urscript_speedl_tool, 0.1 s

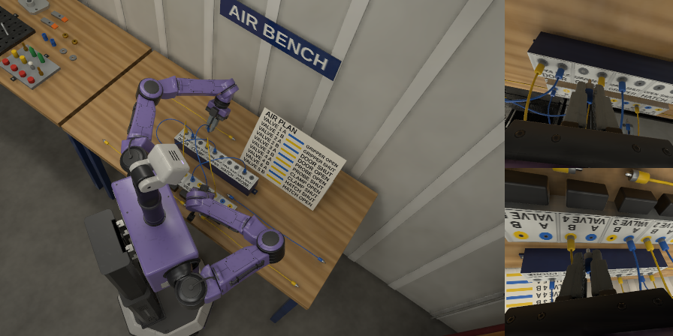R -31 1542 710, 13 82 56, -97 -2 26, 13. L -29 1506 1017, -33 86 -40, 82 5 -57, 13. Base. Camera 1657, 9 87 48, 99 -11 0

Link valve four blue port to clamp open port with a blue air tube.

speedl(in_tool([-0.003, 0.001, 0.110, 0.05, 0.01, -0.02]), a=5) # right
rq_move(255) # right
speedl(in_tool([-0.019, -0.009, 0.117, -0.05, -0.15, 0.05]), a=5) # left
rq_move(255) # left
set_base([0.000, 0.000, 0.00])
